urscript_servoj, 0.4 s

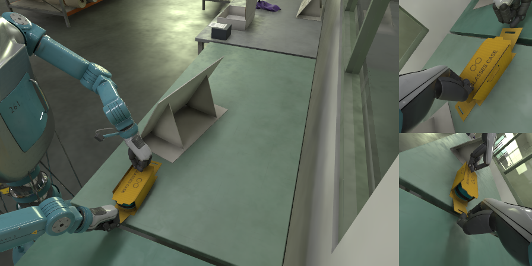R joints 50 73 -76 111 62 -31 -5, 425 -309 22, 7 -10 -99, 69 72 -3, 0, tips 34 63 104, 21 42 64, 5 41 64. L joints 58 1 -69 78 32 -76 31, 488 -69 48, -11 14 -98, -81 56 17, 0, tips 34 -65 100, 21 -42 63, 5 -40 64. Torso joints 320. Base. Camera 672 -751 799, 3 75 -66, 100 -3 1
servoj([0.8768, 1.2743, -1.3229, 1.9313, 1.0785, -0.5393, -0.0862]) # right
rq_move(255) # right
set_thumb([0.034, 0.063, 0.104]) # right
set_index([0.021, 0.042, 0.064]) # right
set_middle([0.005, 0.041, 0.064]) # right
servoj([1.0110, 0.0261, -1.1961, 1.3693, 0.5504, -1.3277, 0.5468]) # left
rq_move(255) # left
set_thumb([0.034, -0.065, 0.100]) # left
set_index([0.021, -0.042, 0.063]) # left
set_middle([0.005, -0.040, 0.064]) # left
set_torso([0.320])
set_base([0.000, 0.000, 0.0000])

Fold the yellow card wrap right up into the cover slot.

servoj([0.8624, 1.2818, -1.3179, 1.9216, 1.2704, -0.3531, -0.2079]) # right
set_thumb([0.035, 0.071, 0.096]) # right
servoj([1.0086, 0.0148, -1.2069, 1.3476, 0.5502, -1.3298, 0.5426]) # left
set_thumb([0.037, -0.061, 0.106]) # left
set_index([0.021, -0.042, 0.064]) # left
set_base([0.000, 0.000, 0.0003])
